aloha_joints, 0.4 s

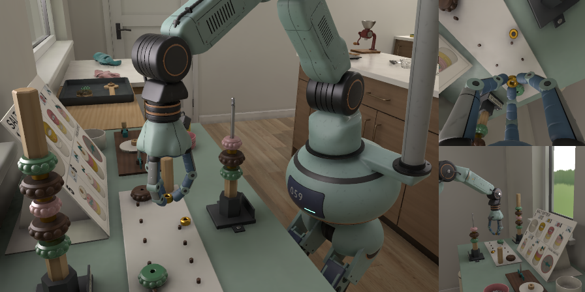R joints -12 26 85 -2 59 -87, 524 113 119, 1 0 -100, -17 99 0, 17, tips 0 -16 146, 16 9 146, -14 8 146. Torso joints 234. Camera 765 679 460, -50 -79 -37, -85 53 1
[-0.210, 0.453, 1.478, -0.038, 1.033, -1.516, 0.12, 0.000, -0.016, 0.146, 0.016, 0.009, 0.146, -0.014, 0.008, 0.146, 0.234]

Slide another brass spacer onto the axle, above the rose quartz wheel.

[-0.218, 0.235, 1.603, -0.036, 1.138, -1.659, 0.02, 0.000, -0.009, 0.143, 0.004, 0.003, 0.141, -0.004, 0.003, 0.141, 0.234]
